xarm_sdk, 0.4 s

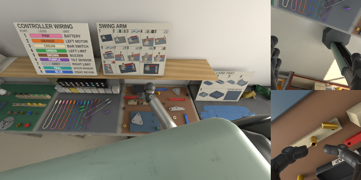R 469 -197 863, 4 0 -100, 68 73 3, 24, tips 0 -22 129, 23 100 131, 0 20 131, -23 103 129. L 362 429 1378, 0 0 -100, 0 -100 0, 126, tips 0 76 145, 23 -74 147, 0 -74 147, -23 -74 147. Base. Head -13 56. Camera 123 -14 1614, 54 -13 -83, -22 -97 0
right.set_servo_cartesian([468.6, -197.4, 863.2, 178.4, 1.9, 137.2])
right.set_gripper_position(162)
right.move_thumb(0.0, -21.9, 128.9)
right.move_index(23.0, 100.3, 131.2)
right.move_middle(0.0, 19.9, 131.0)
right.move_ring(-23.0, 102.7, 129.1)
left.set_servo_cartesian([362.2, 428.6, 1378.4, 179.9, 0.1, 0.0])
left.set_gripper_position(850)
left.move_thumb(0.0, 75.7, 144.9)
left.move_index(23.0, -74.0, 146.5)
left.move_middle(0.0, -74.0, 146.5)
left.move_ring(-23.0, -74.0, 146.5)
base.move(0.0, 0.0, 0.0)
head.move(-13.0, 55.9)

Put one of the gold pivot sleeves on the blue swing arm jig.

right.set_servo_cartesian([476.3, -208.4, 839.5, 179.8, 0.0, 125.7])
right.set_gripper_position(168)
right.move_thumb(0.0, -22.7, 129.2)
right.move_index(23.0, 102.4, 128.9)
right.move_middle(0.0, 20.6, 130.8)
right.move_ring(-23.0, 102.8, 129.4)
left.set_servo_cartesian([360.7, 428.6, 1378.8, 180.0, 0.1, 0.0])
head.move(-12.9, 55.9)
